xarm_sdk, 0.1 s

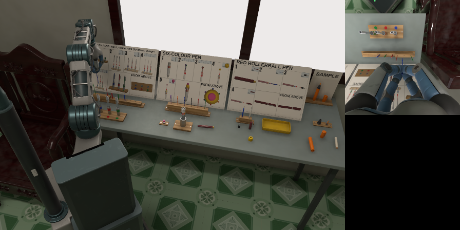R 651 -245 240, 0 0 -100, 100 4 0, 0, tips 0 -7 157, 7 0 158, 0 9 158, -9 0 158. Base. Camera -787 61 1181, 64 -36 -68, -49 -87 -1
arm.set_servo_cartesian([650.6, -245.3, 239.8, 179.8, 0.1, 92.4])
arm.set_gripper_position(0)
arm.move_thumb(0.0, -7.4, 157.2)
arm.move_index(6.8, 0.0, 157.8)
arm.move_middle(0.0, 8.5, 158.1)
arm.move_ring(-9.4, 0.0, 158.0)
base.move(0.0, 0.0, 0.0)

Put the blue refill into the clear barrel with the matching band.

arm.set_servo_cartesian([609.2, -229.6, 262.6, 180.1, -0.1, 92.4])
arm.move_thumb(0.0, 4.6, 150.3)
arm.move_index(-11.9, 0.0, 146.6)
arm.move_middle(0.0, -11.5, 146.1)
arm.move_ring(10.5, 0.0, 145.4)
base.move(-0.2, 0.0, 0.0)
